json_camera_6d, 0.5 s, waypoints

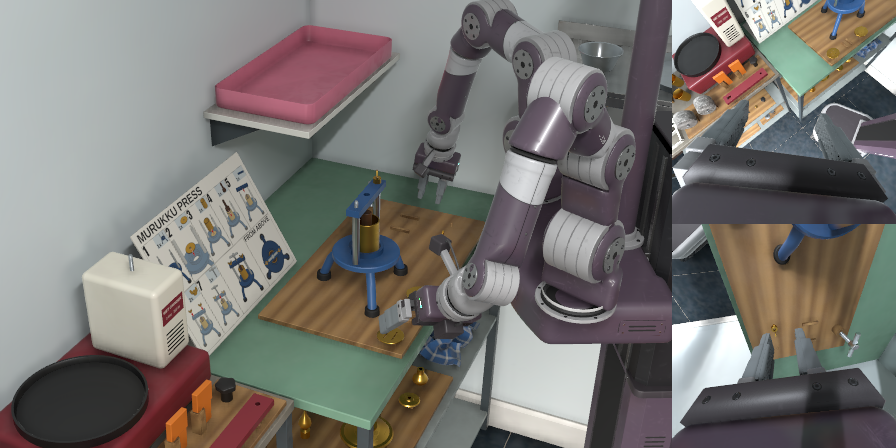R 218 -69 2264, -8 73 68, -93 -29 20, 32. L 125 158 1550, -41 36 84, 91 6 41, 94. Base. Camera 1269, 0 -86 -50
{"right": {"position": [0.218, -0.069, 2.264], "rotation": [-0.346, 0.623, -0.701, -0.935, -0.293, 0.201], "gripper": 0.032}, "left": {"position": [0.125, 0.158, 1.550], "rotation": [-0.095, -0.931, 0.351, 0.908, 0.063, 0.413], "gripper": 0.094}, "base": [0.000, 0.000, 0.000]}

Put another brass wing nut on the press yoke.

{"right": {"position": [0.251, 0.007, 2.372], "rotation": [-0.414, 0.608, -0.678, -0.907, -0.213, 0.362], "gripper": 0.032}, "left": {"position": [0.124, 0.157, 1.551], "rotation": [-0.095, -0.931, 0.352, 0.908, 0.063, 0.414], "gripper": 0.094}, "base": [0.000, 0.000, 0.000]}
